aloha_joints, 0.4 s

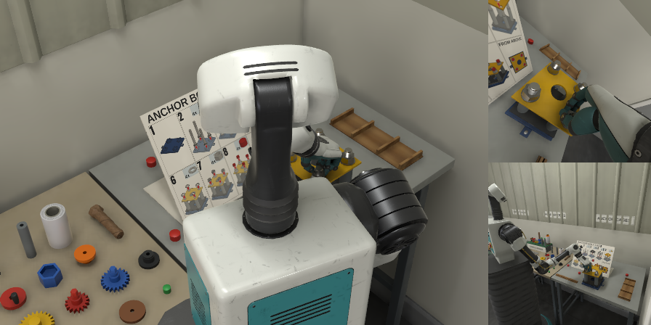R joints 23 4 82 -30 -90 66, 517 -358 143, 2 0 -100, 33 -94 0, 1, tips 30 48 118, 23 60 124, 6 67 125, -10 43 56, -22 42 51. Torso joints 456. Base. Camera -540 243 1237, 70 -28 -66, -39 -92 -2
[0.404, 0.075, 1.435, -0.532, -1.565, 1.149, 0.01, 0.030, 0.048, 0.118, 0.023, 0.060, 0.124, 0.006, 0.067, 0.125, -0.010, 0.043, 0.056, -0.022, 0.042, 0.051, 0.456, 0.000, 0.000, 0.000]

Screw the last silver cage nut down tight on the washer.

[0.394, 0.070, 1.454, -0.540, -1.594, 1.147, 0.00, 0.019, 0.045, 0.120, 0.022, 0.057, 0.123, 0.006, 0.056, 0.122, -0.010, 0.043, 0.056, -0.021, 0.041, 0.052, 0.456, 0.000, 0.000, 0.000]
